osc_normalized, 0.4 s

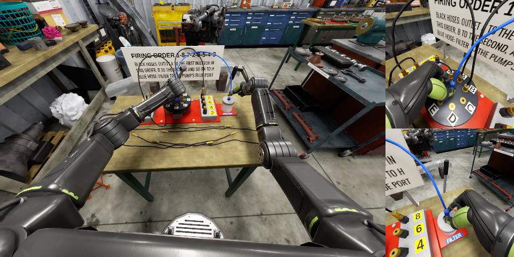R 761 -185 128, 32 53 -79, 83 -56 -4, 2, tips 16 34 124, 17 58 126, 7 45 62, -10 43 55, -22 42 51. L 727 137 128, 55 -26 -79, -41 -91 2, 2, tips 15 -35 124, 16 -58 126, 7 -45 63, -10 -43 56, -22 -42 51. Base. Head 3 49. Camera 103 4 570, 65 4 -76, 6 -100 0

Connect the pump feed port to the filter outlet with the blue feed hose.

[0.000, -0.001, -0.015, 0.004, -0.081, 0.000, 1.00, 0.000, 0.000, 0.000, 0.000, 0.000, 0.000, 0.000, 0.000, 0.000, 0.000, 0.000, 0.000, 0.000, 0.000, 0.000, -0.012, 0.007, -0.018, 0.047, -0.093, 0.000, 1.00, 0.000, 0.000, 0.000, 0.000, 0.000, 0.000, 0.000, 0.000, 0.000, 0.000, 0.000, 0.000, 0.000, 0.000, 0.000, 0.000, 0.000, 0.000, 0.000, 0.000]
